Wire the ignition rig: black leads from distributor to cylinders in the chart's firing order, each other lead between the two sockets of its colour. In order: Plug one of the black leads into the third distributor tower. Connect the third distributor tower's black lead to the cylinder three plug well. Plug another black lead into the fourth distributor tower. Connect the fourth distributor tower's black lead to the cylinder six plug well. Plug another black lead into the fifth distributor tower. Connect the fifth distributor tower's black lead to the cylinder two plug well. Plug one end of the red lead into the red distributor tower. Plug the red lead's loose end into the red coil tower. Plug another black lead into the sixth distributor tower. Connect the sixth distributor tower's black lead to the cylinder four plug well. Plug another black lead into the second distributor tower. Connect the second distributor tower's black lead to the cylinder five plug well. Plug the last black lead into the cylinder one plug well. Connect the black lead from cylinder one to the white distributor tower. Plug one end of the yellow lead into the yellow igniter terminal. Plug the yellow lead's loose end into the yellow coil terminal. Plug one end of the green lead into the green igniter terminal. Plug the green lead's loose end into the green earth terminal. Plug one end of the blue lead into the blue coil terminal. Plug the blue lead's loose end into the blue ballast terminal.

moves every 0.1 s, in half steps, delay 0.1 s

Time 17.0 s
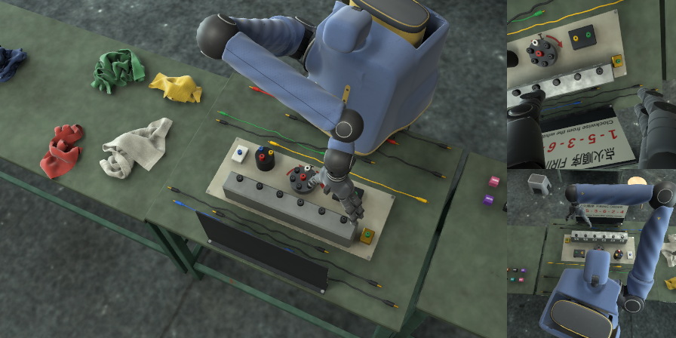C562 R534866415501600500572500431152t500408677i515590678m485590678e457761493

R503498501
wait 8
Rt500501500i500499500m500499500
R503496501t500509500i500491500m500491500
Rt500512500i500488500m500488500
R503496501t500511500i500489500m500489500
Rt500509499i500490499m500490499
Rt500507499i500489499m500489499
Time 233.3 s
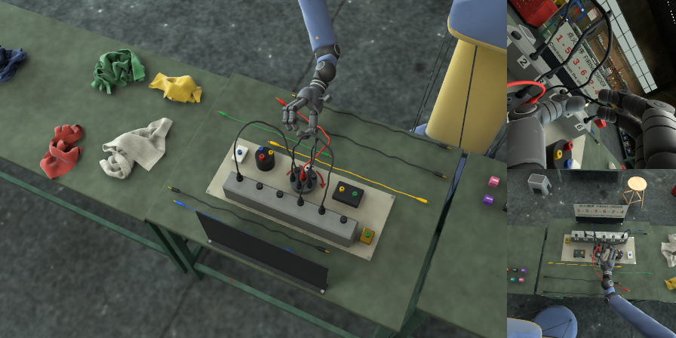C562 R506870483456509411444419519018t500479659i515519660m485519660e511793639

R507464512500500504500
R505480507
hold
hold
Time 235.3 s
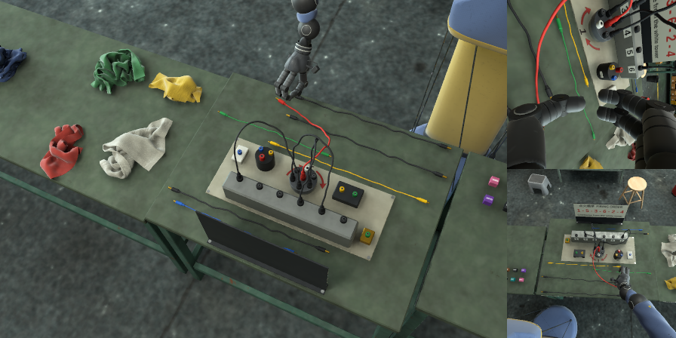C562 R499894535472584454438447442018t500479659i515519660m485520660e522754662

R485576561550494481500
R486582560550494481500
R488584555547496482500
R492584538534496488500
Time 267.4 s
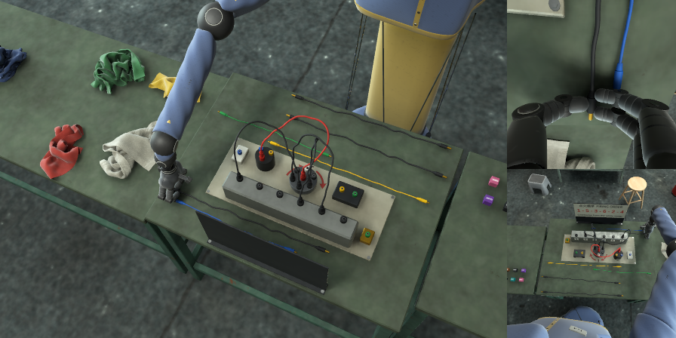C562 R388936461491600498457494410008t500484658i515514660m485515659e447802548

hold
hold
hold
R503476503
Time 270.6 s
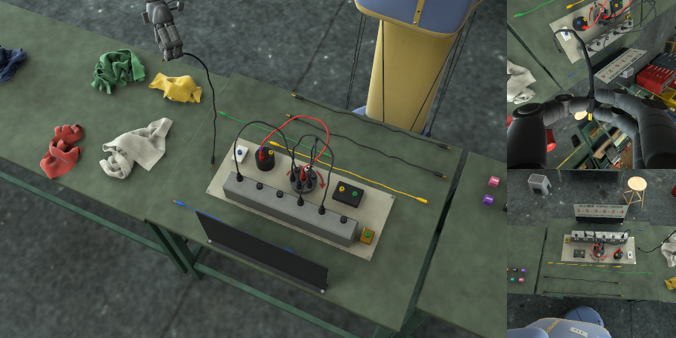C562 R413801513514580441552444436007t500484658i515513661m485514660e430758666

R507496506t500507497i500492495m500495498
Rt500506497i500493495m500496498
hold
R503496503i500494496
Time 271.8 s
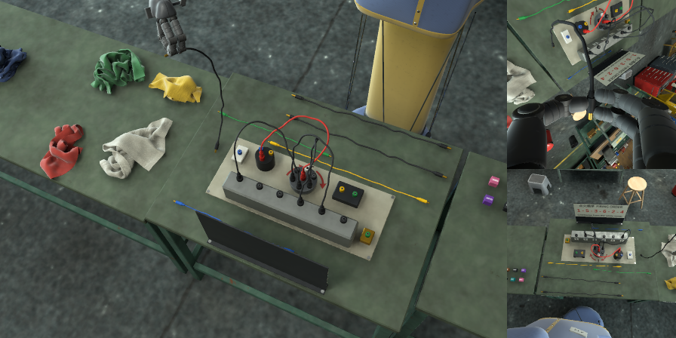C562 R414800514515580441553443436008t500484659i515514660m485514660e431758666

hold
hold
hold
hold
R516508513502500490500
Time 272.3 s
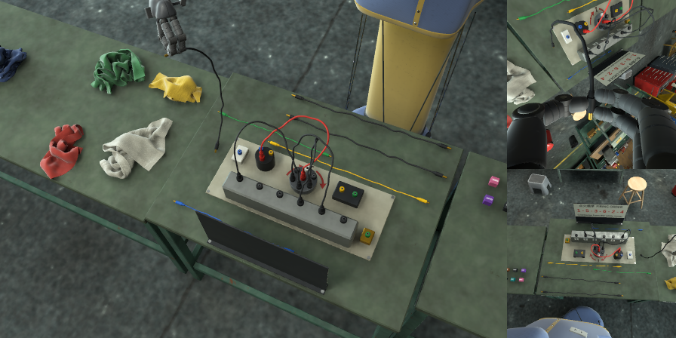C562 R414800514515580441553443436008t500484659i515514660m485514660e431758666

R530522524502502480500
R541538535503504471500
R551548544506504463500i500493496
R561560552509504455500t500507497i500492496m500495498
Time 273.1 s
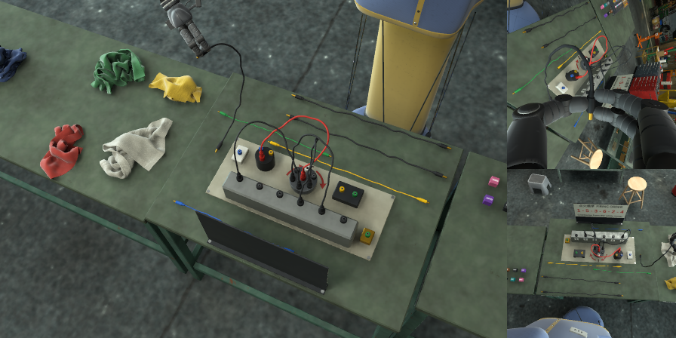C562 R437825534556565448508433426007t500484659i515513660m485514660e437768682

R580586544516510452500
R580588536516512456500
R581590527517516458500
R581592516519520464500e509514516
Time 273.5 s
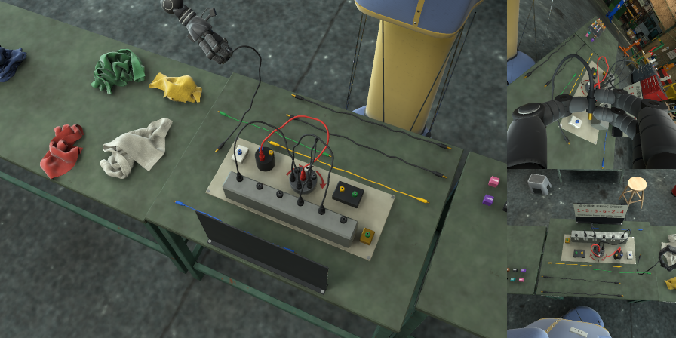C562 R455844542570550449480445419007t500484659i515513660m485514660e440770688

R581596507519522468500e506514508
R580594494517526473500e500510500
R581594485518530475500e496508491
R579592477516534476500
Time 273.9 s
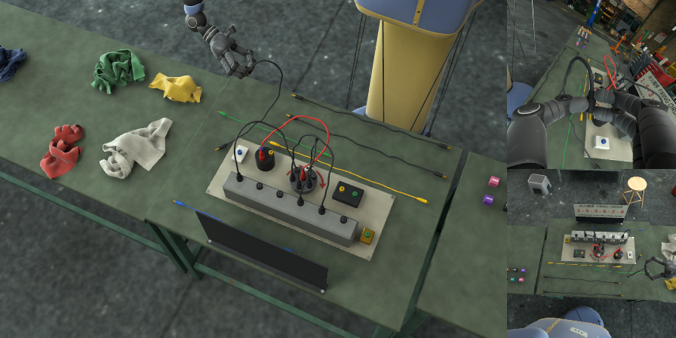C562 R471866540570542442454464418007t500484659i515513660m485514660e440773688

R578592469513536479500
R575586457509540481500
R571580448507544482500e468524431
R565570442502544484500e465530413
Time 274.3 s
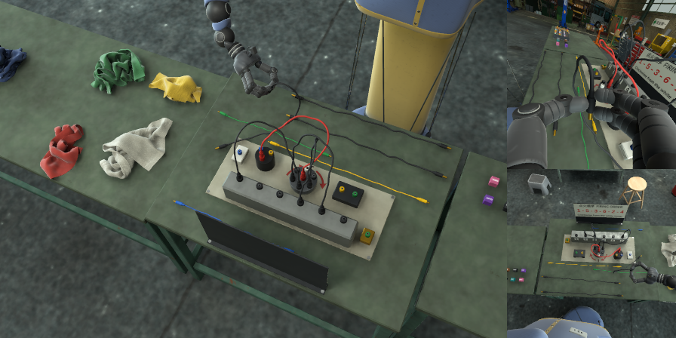C562 R487885531558537427429480433007t500484659i515513660m485514660e435777677

R557562435496544486500e464546396
R553552434494542485500
R544538434489540483500
R538530430484538483500
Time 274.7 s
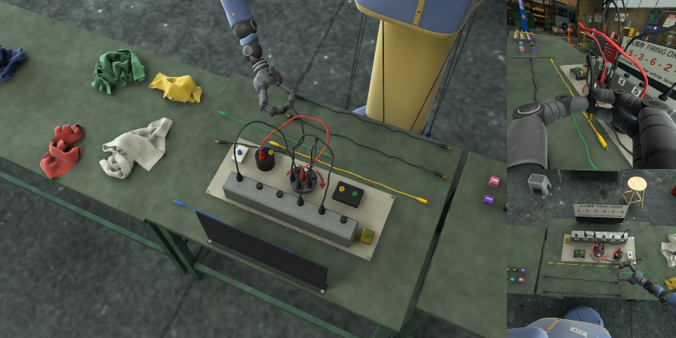C562 R497897515538527412410488458007t500484659i515513660m485514660e428790654

R532518417477536482500
R528508403472532481500e512620380
R526508393481524486500e518602384
R525512385489514494500
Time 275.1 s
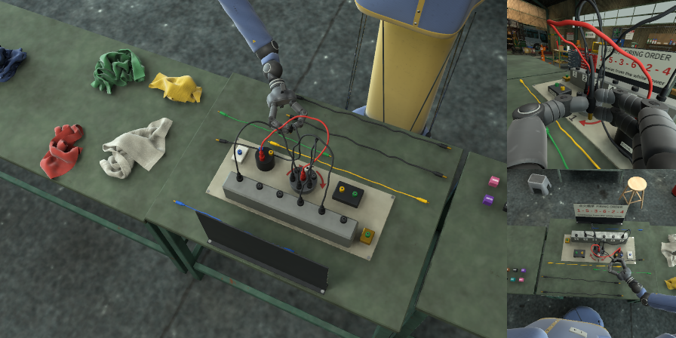C562 R502900495521509403402496479007t500484659i515513660m485514660e430813629

R523518395e522566430
R521524411e522556449
R517522432e517540454
R512518451e513524458
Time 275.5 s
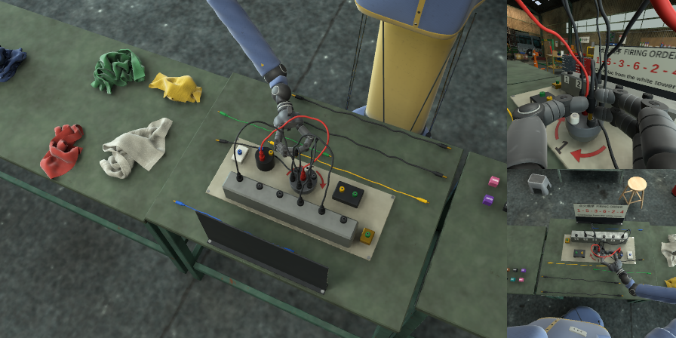C562 R506905475519506402402496481007t500484659i515513660m485514660e434824615

R508510473
Rt500506497i500493497m500496498
hold
hold
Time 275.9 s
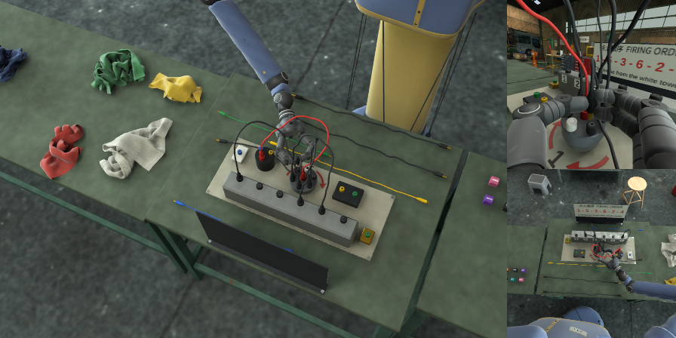C562 R507906472518507402402496481007t500484659i515514660m485514660e435826612

Ri500493496
hold
R502498499
R501500497
hold
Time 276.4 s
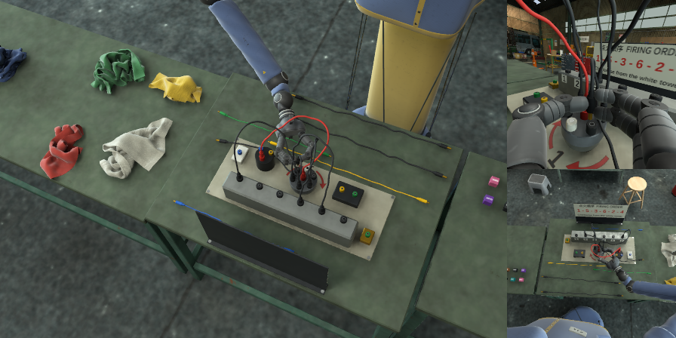C562 R506907471518507402402496481008t500484659i515513660m485514660e435826611

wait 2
R503498501
R501502502497500499500
R499506503494500501500
R499506503494500501500
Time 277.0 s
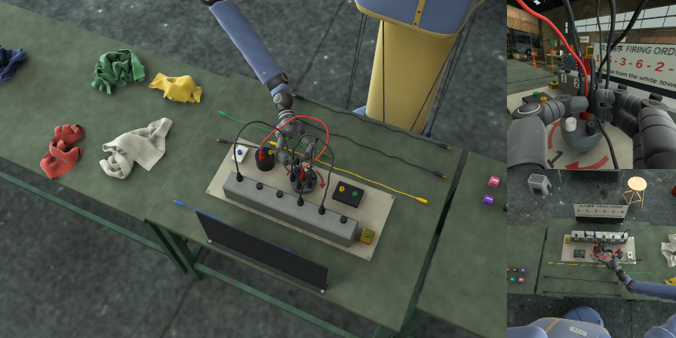C562 R506907471518505402402496481008t500484659i515513660m485514660e436828611

R500504500493500499500
R501506502
R499506503496502500500
R499502498
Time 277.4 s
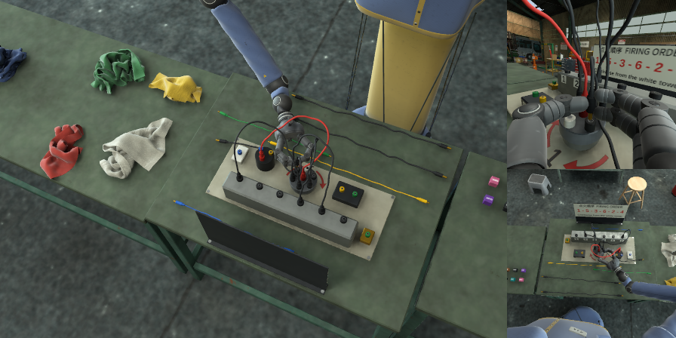C562 R505909472518501402402496482008t500484659i515513660m485514660e438831611

R502502495498500501500
R504502494
R505502496
R505500496
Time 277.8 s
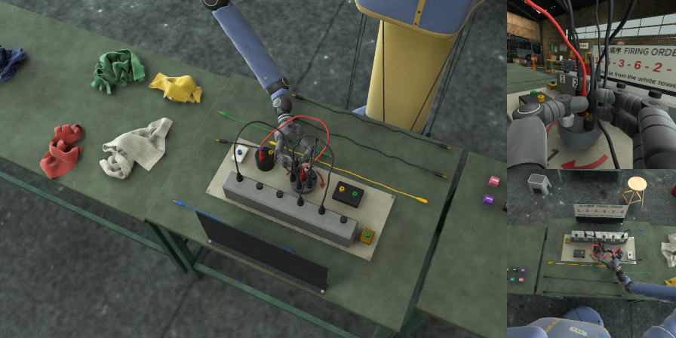C562 R505910471518500402402496482008t500484659i515513660m485514660e438832610

R503502497
R503502497
R505502496
R504502494
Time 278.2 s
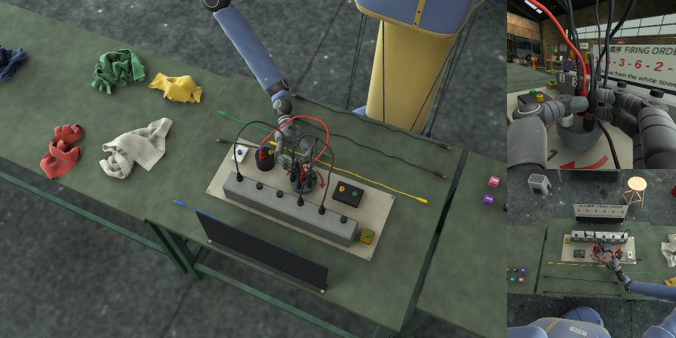C562 R505911470518500402402496482007t500484659i515513660m485514660e439833609

R503496501t500507496m500495498
R502496504t500508496i500492496
hold
hold
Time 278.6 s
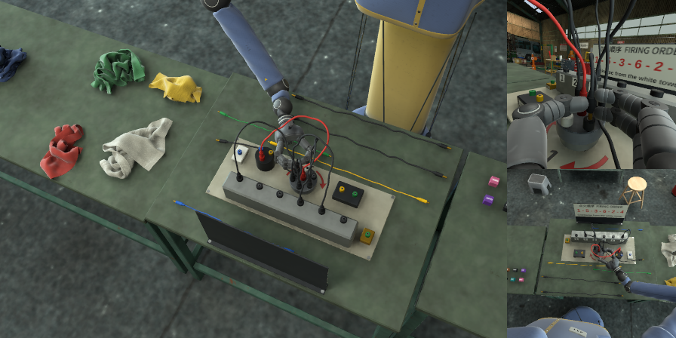C562 R505911470518500402402496482007t500484659i515513660m485514660e439833610

hold
hold
Rt500506497i500493496m500496498
R503500501
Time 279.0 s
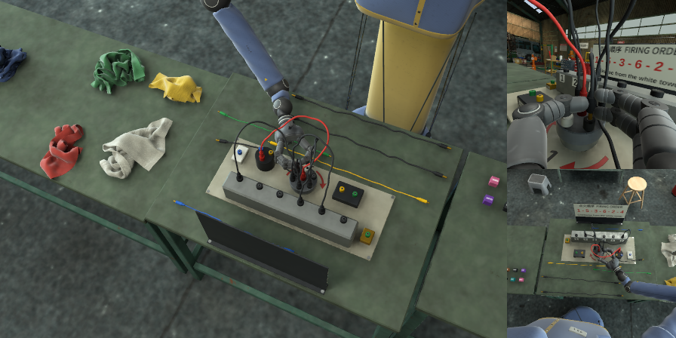C562 R505911470518500402402496482007t500484659i515513660m485514660e439833610

R503502501
R503504501t500507497m500495498
R503506501t500508496i500492496
R503506501t500507496i500493496
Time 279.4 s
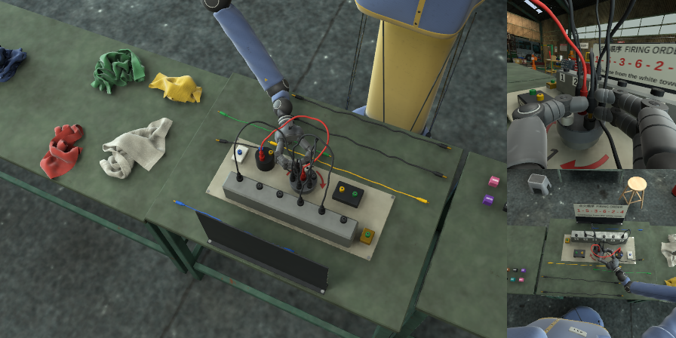C562 R506912470518500402402496482007t500484659i515513660m485514660e439833610

R502508499t500508496i500492496
R502510499m500494497
R501512502t500509495i500491495
hold
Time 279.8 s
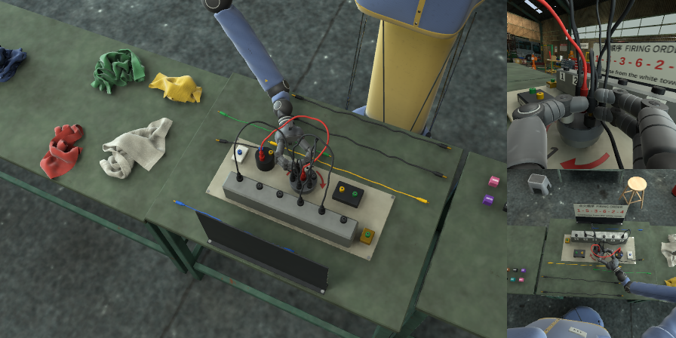C562 R506913470518500402402496482007t500484659i515513660m485514660e439834609

R503496501
hold
hold
R503498501
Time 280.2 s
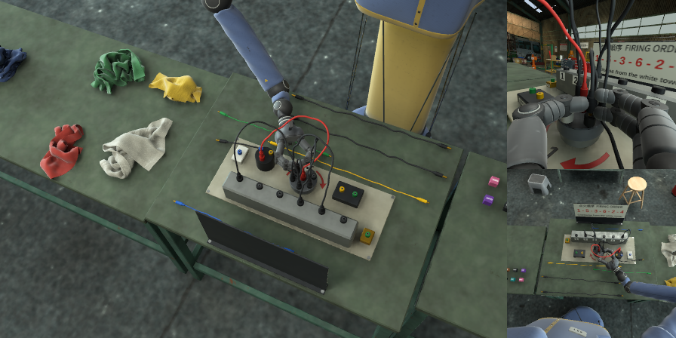C562 R506913470518500402402496482007t500484659i515513660m485514660e439834610

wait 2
Rt500507496i500493496m500495498
Rt500503499i500497499m500498499
Rt500499500i500501500m500501500
R503496501t500498500i500502500m500502500
Rt500497500i500502500m500502500
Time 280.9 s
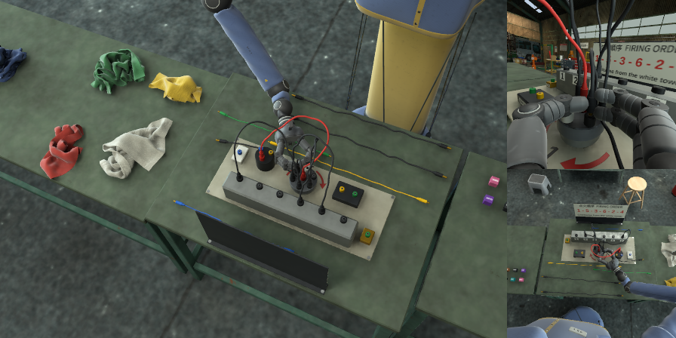C562 R506913470518500402402496482011t500482659i515515661m485516660e439834610

hold
Rm500501500
R502496499504500500500
R502494499510500502500
R504490498512500502500t500501500i500502500
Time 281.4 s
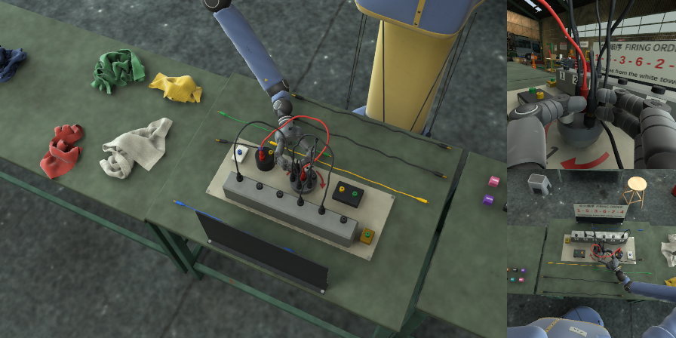C562 R505913470518504402402496482013t500481659i515516661m485517660e438832610

R506486498512500502500t500503500i500499499m500498500
R503484497512500503500t500503499i500497499
R503486497512498503500t500505497i500495497m500496498
Rt500507496i500493497m500494497
